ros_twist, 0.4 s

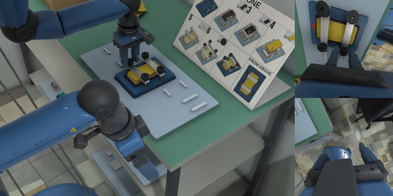R 369 -149 1025, 36 9 -93, 28 -96 2, 94. L 369 338 897, 0 0 -100, -85 -53 0, 33. Base. Camera 324 -647 1723, 8 69 -72, 100 -10 1

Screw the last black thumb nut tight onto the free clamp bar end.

right_twist: {linear: {x: 0.000, y: 0.000, z: 0.000}, angular: {x: 0.00, y: 0.00, z: 0.00}}
right_gripper: {position: 0.094}
left_twist: {linear: {x: 0.001, y: 0.001, z: 0.001}, angular: {x: 0.01, y: -0.01, z: 1.70}}
left_gripper: {position: 0.033}
cmd_vel: {linear: {x: 0.000, y: 0.000}, angular: {z: 0.000}}
